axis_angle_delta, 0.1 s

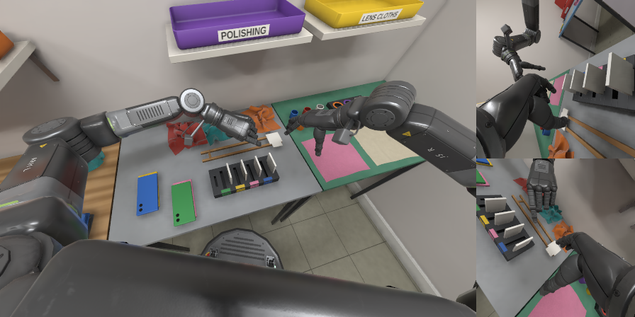R 436 -146 154, 0 0 -100, 65 76 0, 96, tips 15 -12 123, 21 106 124, 4 106 125, -13 107 122, -28 104 102. L 444 22 117, 27 -47 -84, 44 84 -32, 40, tips 15 -9 125, 15 -85 126, 6 -44 75, -10 -40 66, -21 -39 59. Base. Head 8 54. Camera 97 10 556, 52 8 -85, 14 -99 -1

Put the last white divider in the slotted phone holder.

right position: 0.0 0.0 0.0
left position: 1.7 -1.2 -0.2; rotation: 0.31 0.73 0.62 8.1; thumb: 0.0 0.0 0.0; middle: 0.0 0.0 0.0; ring: 0.0 0.0 0.0; little: 0.0 0.0 0.0
base: 0.0 0.0 0.0
